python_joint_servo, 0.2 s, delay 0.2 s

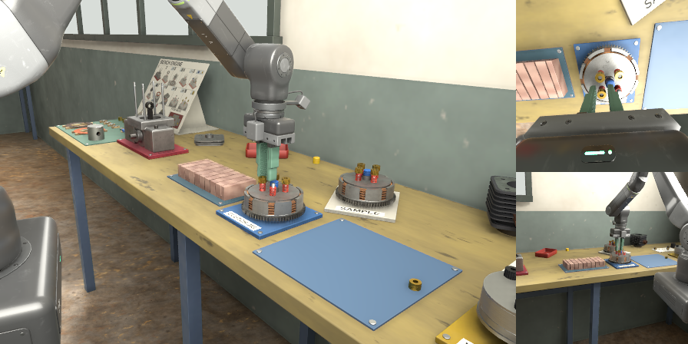R joints -26 50 80 1 50 11, 574 186 89, 0 0 -100, 26 -97 -1, 21. Torso joints 472. Base. Camera 215 -562 360, 39 87 -31, 91 -41 2
arm.servo_j([-0.462, 0.876, 1.391, 0.009, 0.875, 0.195])
arm.gripper.move(0.021)
torso.move(0.472)
base.move(0.000, 0.000, 0.000)

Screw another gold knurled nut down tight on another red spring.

arm.servo_j([-0.489, 0.837, 1.477, 0.001, 0.824, 0.229])
arm.gripper.move(0.020)
base.move(0.001, 0.000, -0.003)
